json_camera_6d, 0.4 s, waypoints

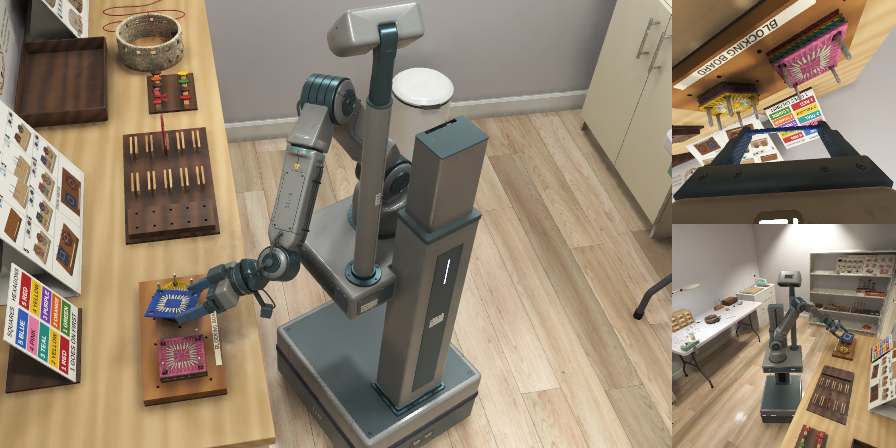R -309 165 1680, -87 38 30, -8 50 -86, 95. Base. Camera 1458, 4 -70 -71
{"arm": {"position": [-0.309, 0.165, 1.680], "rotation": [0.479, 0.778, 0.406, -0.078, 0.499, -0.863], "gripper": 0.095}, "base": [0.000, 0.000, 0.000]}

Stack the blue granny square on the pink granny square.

{"arm": {"position": [-0.291, 0.230, 1.653], "rotation": [0.461, 0.551, 0.695, 0.188, 0.705, -0.684], "gripper": 0.085}, "base": [0.000, 0.000, 0.000]}
